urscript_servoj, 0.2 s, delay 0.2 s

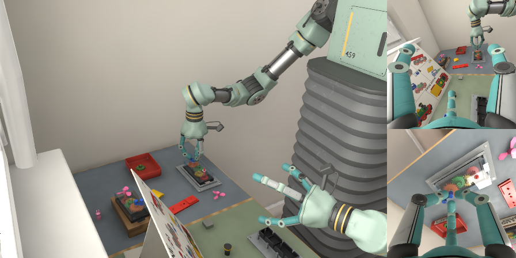R joints 28 22 -20 85 78 -133 29, 499 -272 74, 0 0 -100, 80 61 0, 15, tips 0 -16 146, 13 8 146, -14 8 146. L joints 37 58 -74 97 1 35 136, 483 156 232, 44 -90 -7, -87 -44 23, 142, tips 0 82 147, 71 -41 147, -71 -41 147. Torso joints 447. Base. Camera 895 666 723, -34 -81 -47, -92 38 1
servoj([0.4973, 0.3796, -0.3545, 1.4890, 1.3672, -2.3236, 0.5120]) # right
rq_move(228) # right
set_thumb([0.000, -0.016, 0.146]) # right
set_index([0.013, 0.008, 0.146]) # right
set_middle([-0.014, 0.008, 0.146]) # right
servoj([0.6477, 1.0164, -1.2893, 1.6944, 0.0254, 0.6065, 2.3781]) # left
rq_move(0) # left
set_thumb([0.000, 0.082, 0.147]) # left
set_index([0.071, -0.041, 0.147]) # left
set_middle([-0.071, -0.041, 0.147]) # left
set_torso([0.447])
set_base([0.000, 0.000, 0.0000])

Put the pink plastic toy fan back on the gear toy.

servoj([0.4942, 0.2284, -0.4619, 1.5783, 1.3927, -2.4758, 0.7952]) # right
rq_move(207) # right
set_thumb([0.000, -0.021, 0.146]) # right
set_index([0.018, 0.011, 0.146]) # right
set_middle([-0.018, 0.010, 0.147]) # right
set_base([0.000, 0.000, 0.0001])
